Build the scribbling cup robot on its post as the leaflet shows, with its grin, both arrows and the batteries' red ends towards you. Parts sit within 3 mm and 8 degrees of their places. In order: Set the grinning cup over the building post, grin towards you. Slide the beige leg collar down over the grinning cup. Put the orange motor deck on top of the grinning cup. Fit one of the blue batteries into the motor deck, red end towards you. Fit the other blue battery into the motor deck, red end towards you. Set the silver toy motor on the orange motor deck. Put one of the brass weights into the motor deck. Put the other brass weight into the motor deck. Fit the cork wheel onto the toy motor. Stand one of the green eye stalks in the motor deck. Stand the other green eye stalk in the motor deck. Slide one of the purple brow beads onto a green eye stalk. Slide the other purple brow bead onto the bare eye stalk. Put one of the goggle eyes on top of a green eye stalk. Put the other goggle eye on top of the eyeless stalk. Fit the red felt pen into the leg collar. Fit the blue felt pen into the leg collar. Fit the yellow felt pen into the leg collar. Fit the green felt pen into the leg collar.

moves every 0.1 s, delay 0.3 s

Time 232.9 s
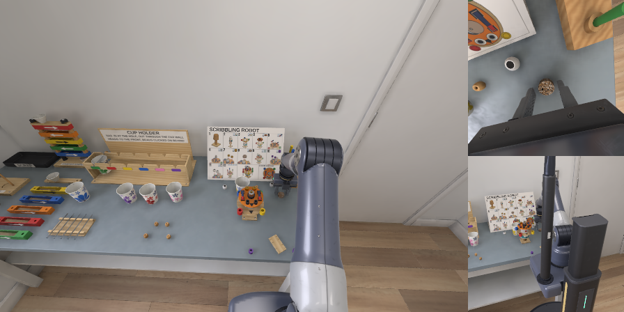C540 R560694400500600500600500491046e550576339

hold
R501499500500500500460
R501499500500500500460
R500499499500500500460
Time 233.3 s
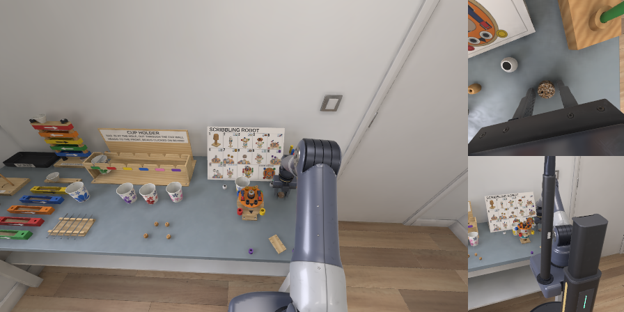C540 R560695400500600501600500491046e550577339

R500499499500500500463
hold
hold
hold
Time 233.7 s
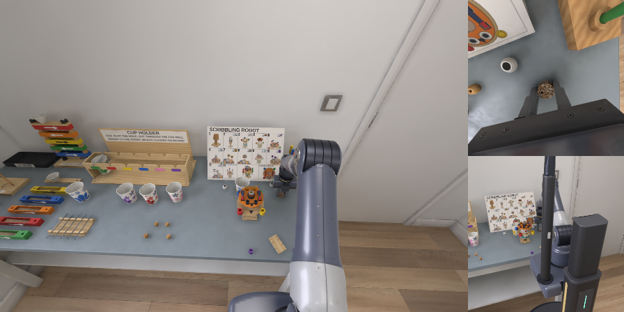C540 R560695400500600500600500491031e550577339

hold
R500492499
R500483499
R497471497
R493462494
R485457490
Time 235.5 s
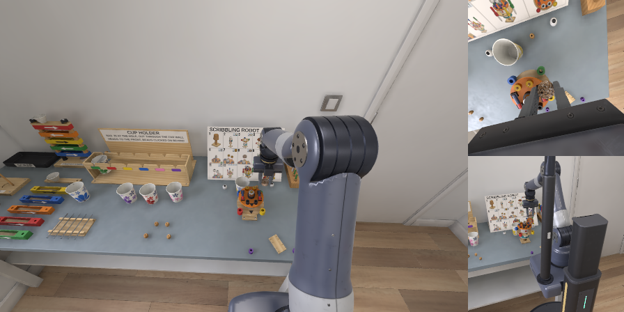C540 R526644378500600501600500495031e533543305

R492518495
R497518498
R499510499
R500504499
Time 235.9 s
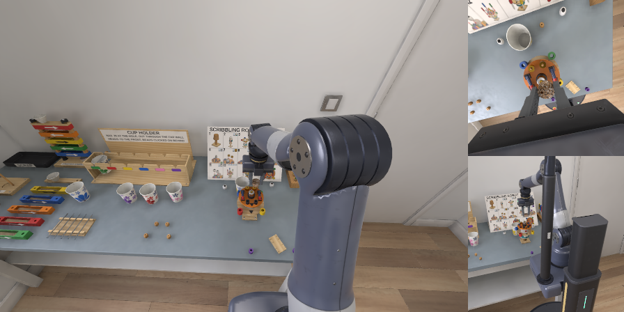C540 R519643374500600501600500497031e531542302

hold
hold
hold
R501500499
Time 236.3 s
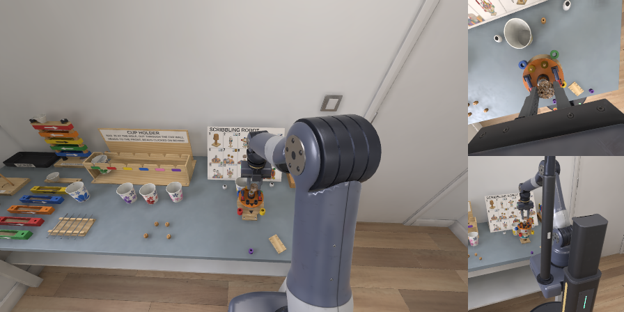C540 R518648374500600501600500497031e531542303

R501503499500499500500
R501504499
R501503500
R501502499
R500503499
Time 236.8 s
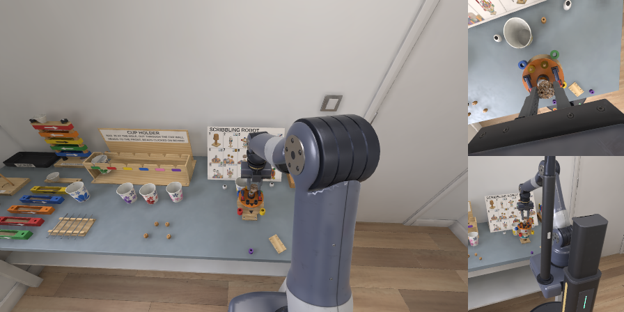C540 R518649374500600501600500498031e531542304

R500503499
hold
hold
R501500499
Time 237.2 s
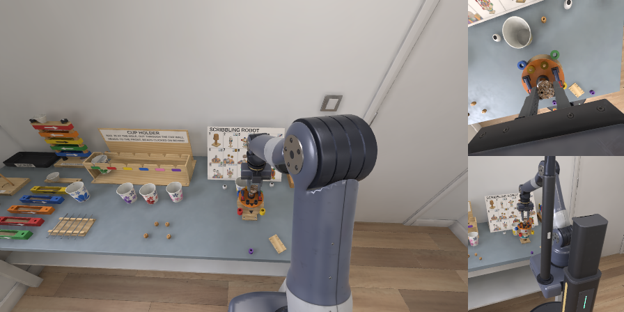C540 R518650374500600500600500497031e530543304

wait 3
R500502500
R500505500
R501506499
R501506499
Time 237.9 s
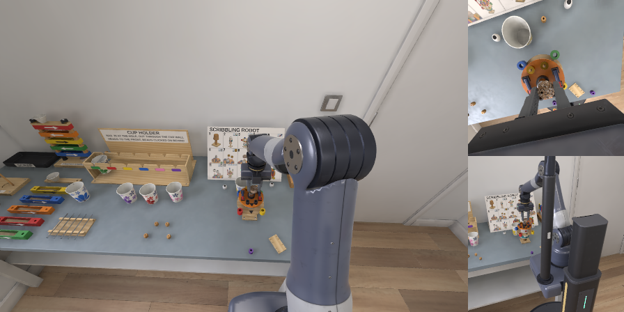C540 R518651374500600500600500497031e530543305

R501507499
R501510499
hold
hold
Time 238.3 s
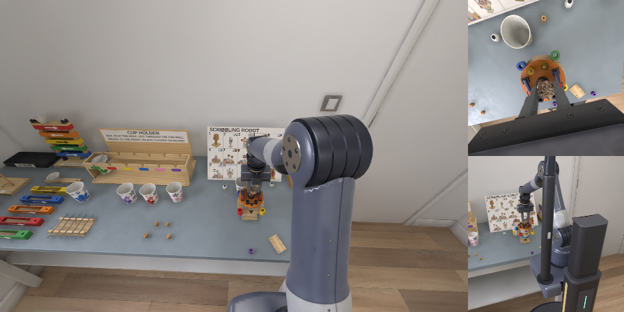C540 R518652374499600501600501498031e530544306

R500504499
R500500499500500499510
R500499499
hold
R501498500
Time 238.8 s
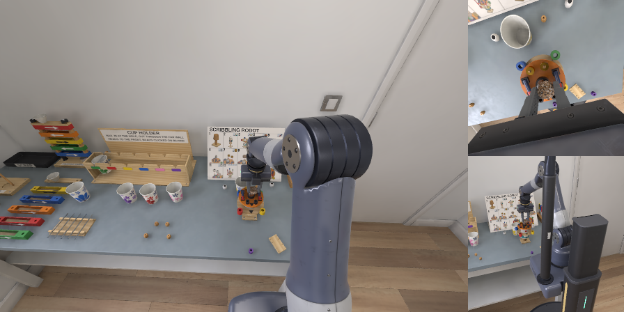C540 R518652374500600501600500497032e530543306

R501497500
R501490499
R502482499
R506474503
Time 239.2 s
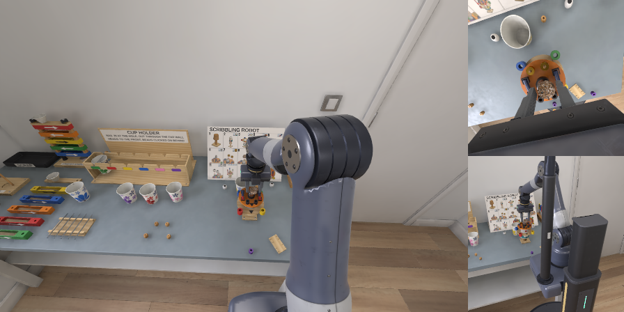C540 R518652374500600501600500498041e530543305

R512472508
R523481515
R534495523499501500481
R541507528
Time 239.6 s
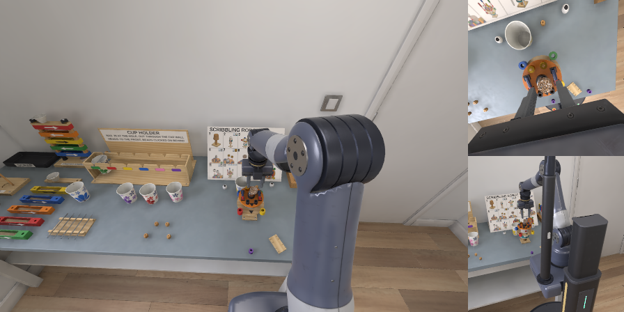C540 R521642375500600501600500498041e532541302

R544513530
R544516530
R544516530
R544516530
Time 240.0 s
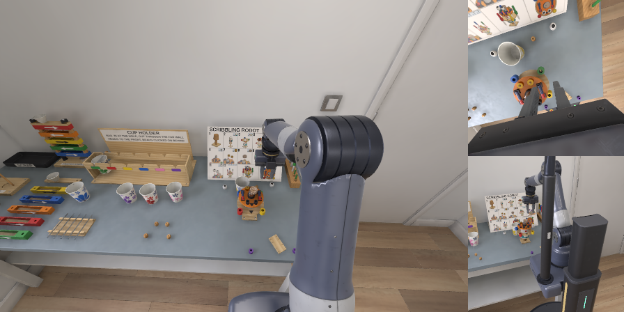C540 R537644387500600500600500497022e537546311

R544516530
R543516530
R544516531
R544516530500501499500
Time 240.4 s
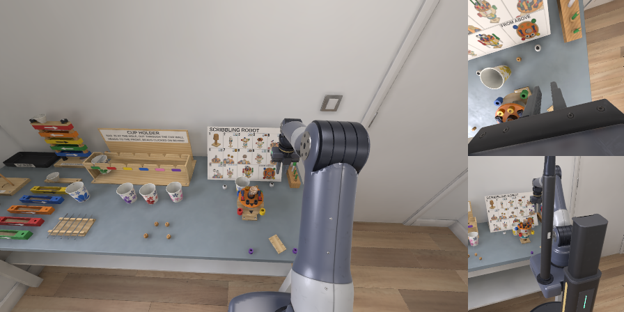C540 R556651400500600500600500497022e546557323

R542516528
R534518523
R525518517
R514517510
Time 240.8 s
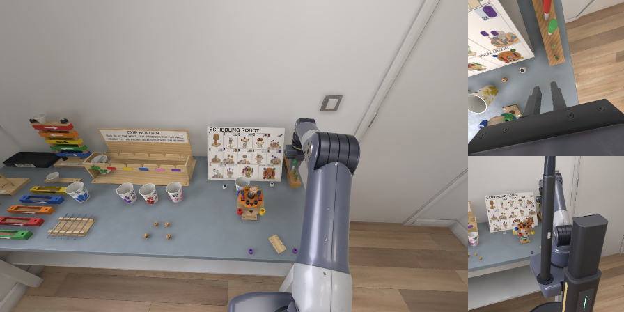C540 R575658413500600499600500496022e556573335

R505514503
R500507499501500500500
hold
hold
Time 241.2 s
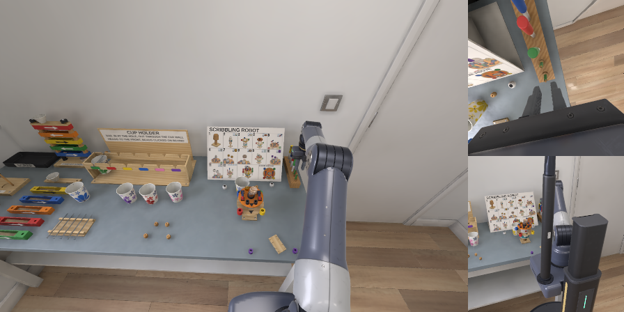C540 R582666418500600500600500496022e560582340

R499499500
R499501500
R499508500
R499517500500501500500
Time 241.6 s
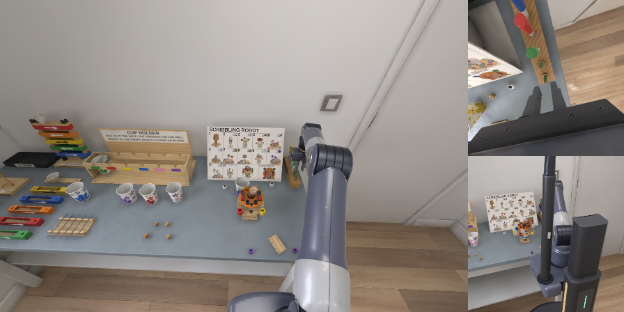C540 R581666418500600500600500496022e560582340

R500523499
R500525499
R500517499
R500509499
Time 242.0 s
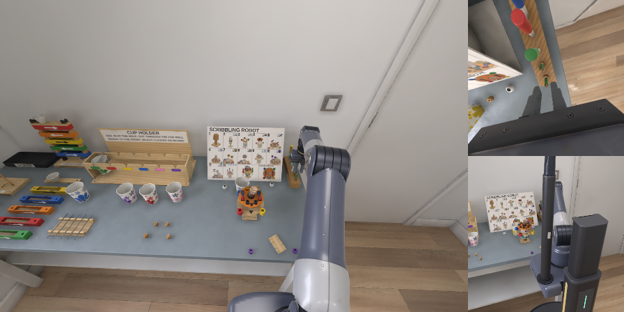C540 R581673418500600500600500495022e560585341

hold
R500500499
R500499499500500500478
hold
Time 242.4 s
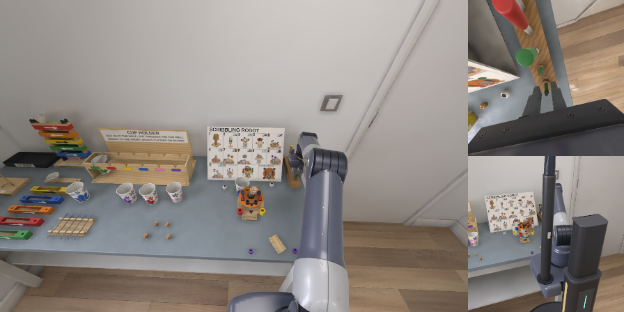C540 R581678418500600500600500495022e560588342

hold
hold
hold
hold
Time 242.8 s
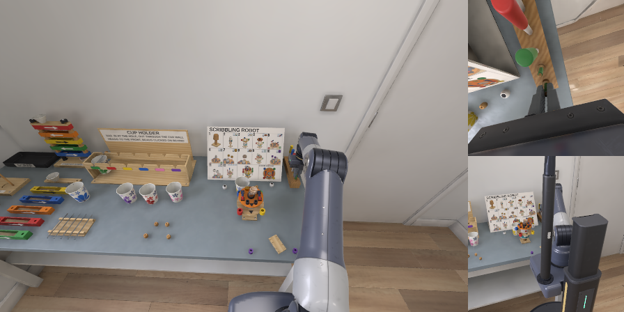C540 R581678418500600500600500495006e560588342

R500487499
R499475498
R493467494
R486466489
R477465482
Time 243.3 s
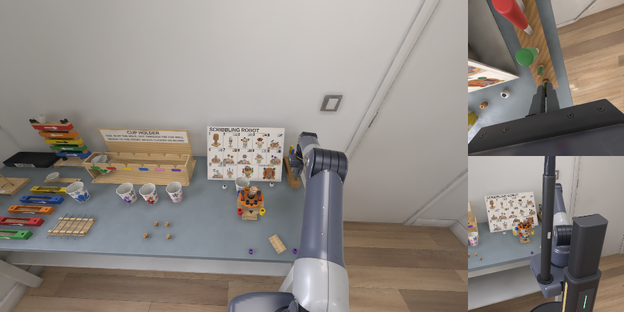C540 R581675418500600500600500495006e560585341

R470468475
R466471472
R464474471
R463476471
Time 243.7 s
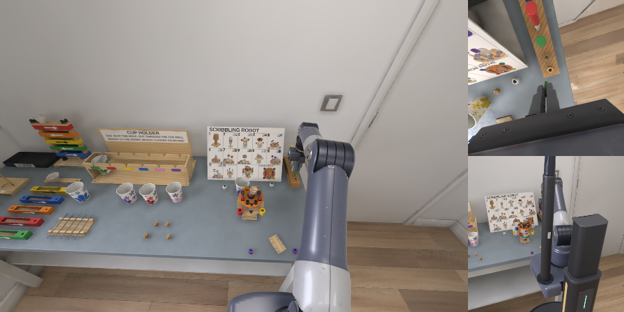C540 R574661413500600500600500495006e554570333

R463477470
R462479469
R462480469
R462480469
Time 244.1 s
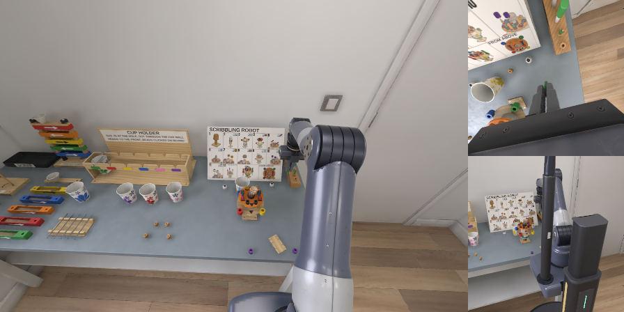C540 R558650401500600500600500495006e545555322

R462480469
R461482468
R460485468
R460490468
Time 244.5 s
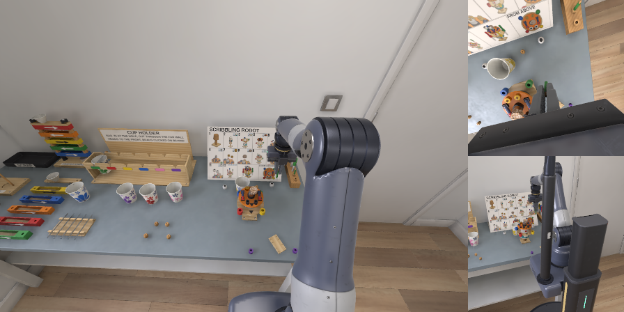C540 R539640386501600500600499495006e538545309

R460495468
R464505472
R470516477
R480526484
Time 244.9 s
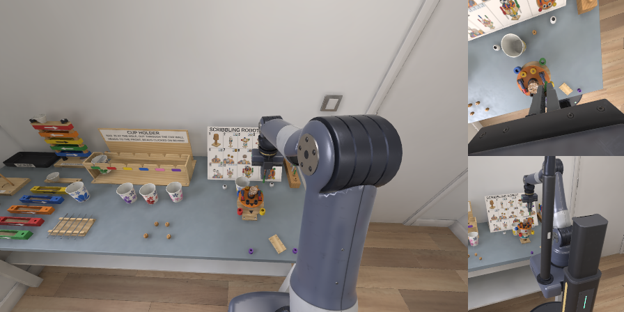C540 R524636374501600500600499495006e532539297

R490528491
R496521496
R500511498
R501504499
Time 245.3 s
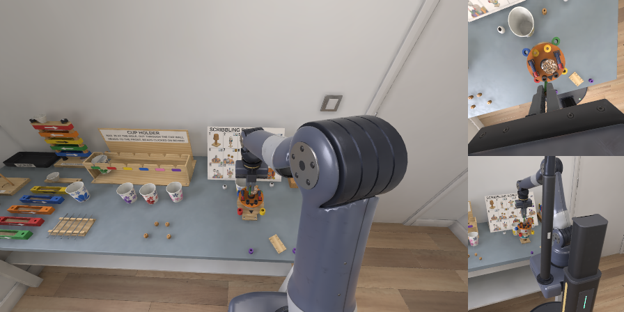C540 R512645365501600500600499495006e529539297

hold
hold
R501499500
hold
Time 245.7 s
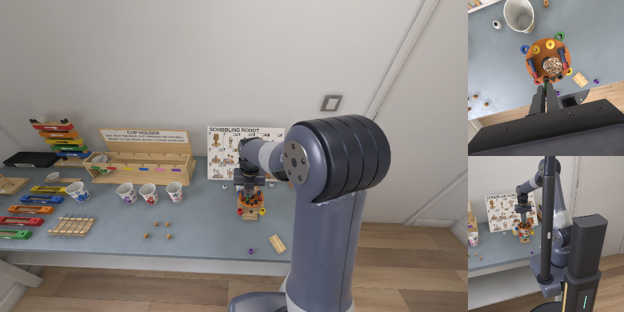C540 R512648365500600499600500495006e528540298

hold
R501501500
R501503500
R501504500
R501503499
R501502499
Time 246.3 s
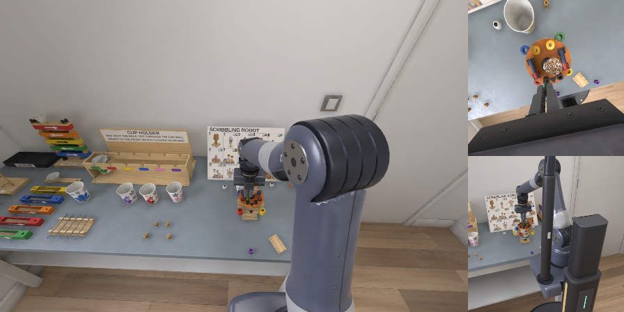C540 R512649365500600500600500495006e528540299

R501502499
R501503499
R501505499
R501505500
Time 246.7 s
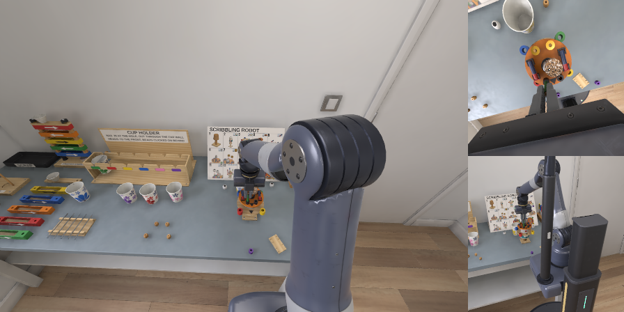C540 R512650365500600500600500495006e528540299

R500504500
R500503499
R501503499
R501502499501499500510
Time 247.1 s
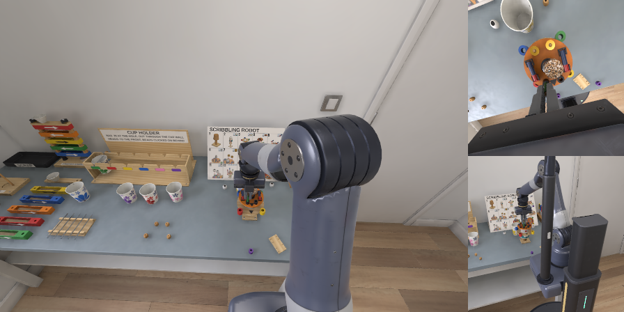C540 R512652365500600499600500495006e528541301

R501500500501499500509
R500499500500500500500
hold
hold
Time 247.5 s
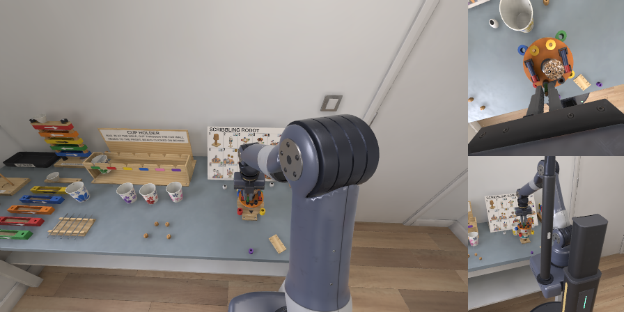C540 R512653365501600500600500496015e528541301

hold
hold
hold
hold
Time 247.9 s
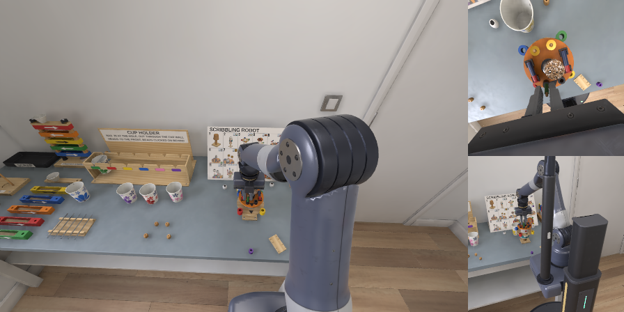C540 R512653365501600500600499496015e528541301

hold
hold
hold
hold
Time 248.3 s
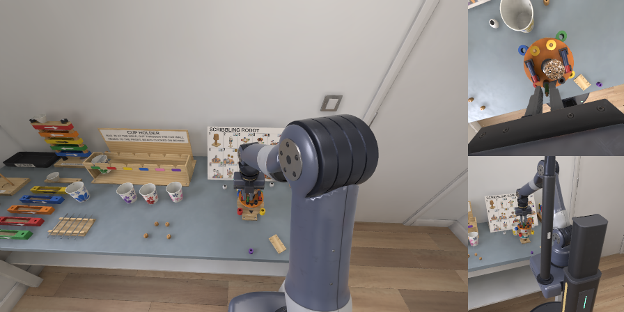C540 R512653365501600500600499496015e528541301

hold
hold
hold
hold
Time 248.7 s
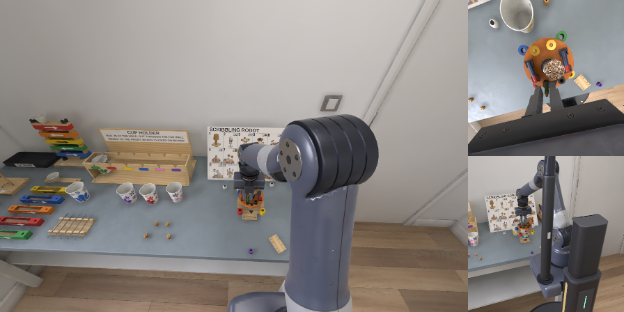C540 R512653365501600500600499496015e528541301

R501494499
R501487499
R501481499
R502478500
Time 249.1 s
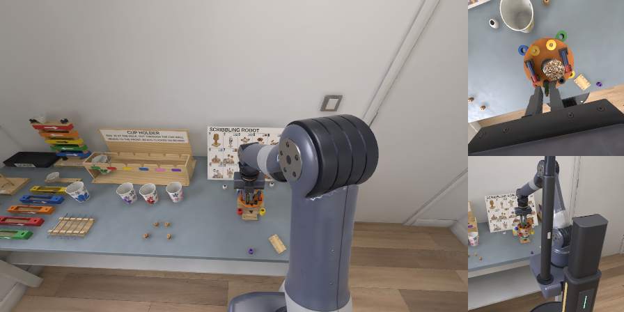C540 R512653365501600500600499496015e528541300

R505474503
R511471508501500500507
R521478517502500500500
R529489526502500500500
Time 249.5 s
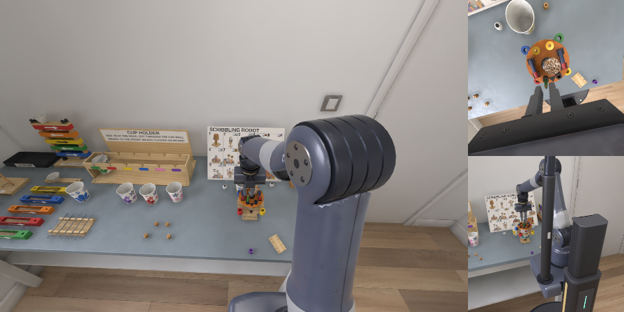C540 R513643366500600500600500496015e529539296

R536499532503500500500
R539505534503500500500
R541509535503500500500
R539510535504500499500
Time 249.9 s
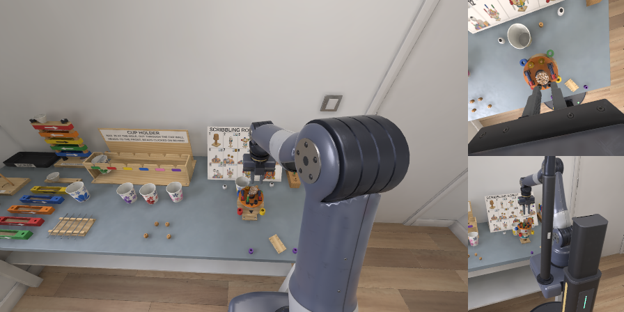C540 R526638378500600504600500496022e533540299

R540509535504500499500
R539509534504500500500
R540509535504500500500
R539509535504500499500
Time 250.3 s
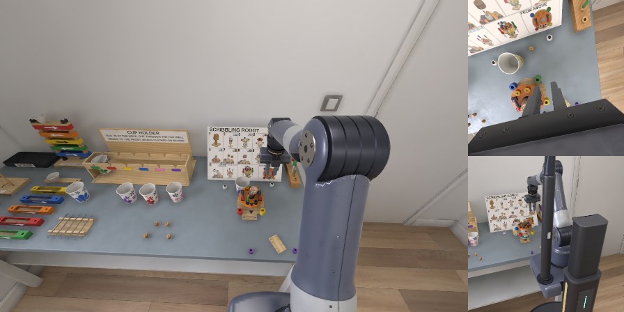C540 R544642393500600509600500496022e539546310

R539509534503500499500
R539509534504500500500
R539509534504500500500
R539511534504500499500
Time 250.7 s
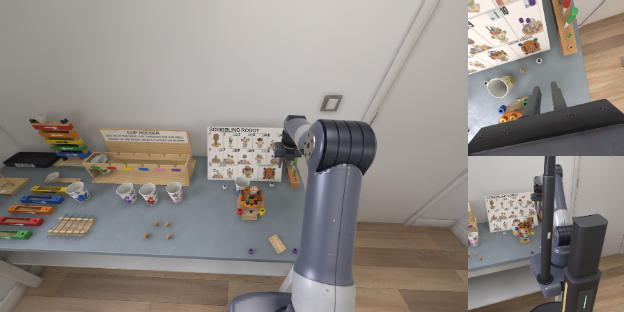C540 R559646407501599513600500496022e547555322

R536516532503500499500
R532522528503500500500
R522528519503500500500
R513531511
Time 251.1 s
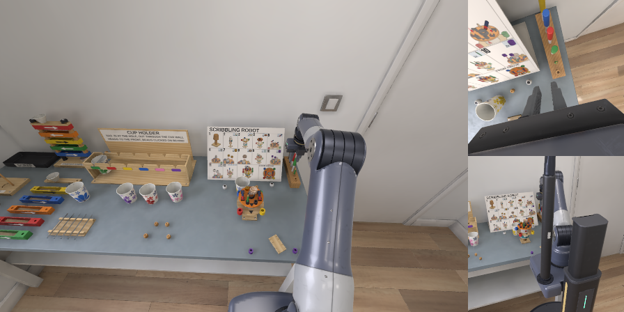C540 R575652422501598517600500496022e555569333

R505524505
R501517501
R500508499
hold
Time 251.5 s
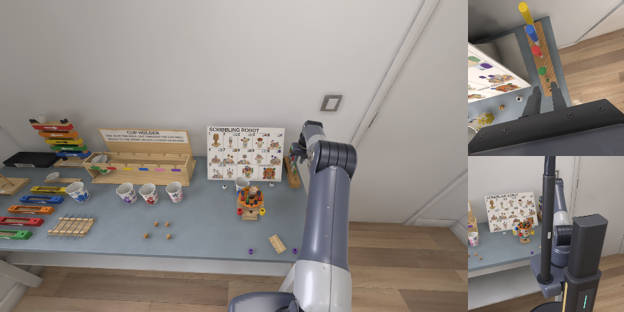C540 R582664428501598519600500496022e559580338

hold
hold
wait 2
R499499499
hold
